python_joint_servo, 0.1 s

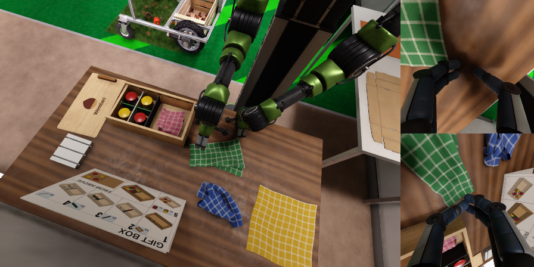R joints 1 5 82 0 -104 -1, 509 -230 120, 38 0 -92, 92 0 38, 0, tips 0 -5 144, 12 3 146, -12 3 146. L joints -44 15 50 35 -82 57, 334 -97 22, 4 2 -100, -91 -41 -5, 25, tips 0 20 143, 12 -21 145, -12 -22 145. Torso joints 842. Base. Camera 776 -191 813, -41 -8 -91, -34 94 7
right.servo_j([0.020, 0.082, 1.425, -0.009, -1.811, -0.025])
right.gripper.move(0.000)
right.move_thumb(0.000, -0.005, 0.144)
right.move_index(0.012, 0.003, 0.146)
right.move_middle(-0.012, 0.003, 0.146)
left.servo_j([-0.761, 0.255, 0.868, 0.605, -1.429, 0.998])
left.gripper.move(0.025)
left.move_thumb(0.000, 0.020, 0.143)
left.move_index(0.012, -0.021, 0.145)
left.move_middle(-0.012, -0.022, 0.145)
torso.move(0.842)
base.move(0.000, 0.000, 0.000)

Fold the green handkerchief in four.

right.move_thumb(0.000, -0.004, 0.144)
right.move_index(0.012, 0.003, 0.145)
right.move_middle(-0.012, 0.002, 0.146)
left.servo_j([-0.737, 0.221, 0.960, 0.641, -1.446, 1.082])
left.gripper.move(0.026)
left.move_thumb(0.000, 0.027, 0.146)
left.move_index(0.012, -0.026, 0.147)
left.move_middle(-0.012, -0.026, 0.147)
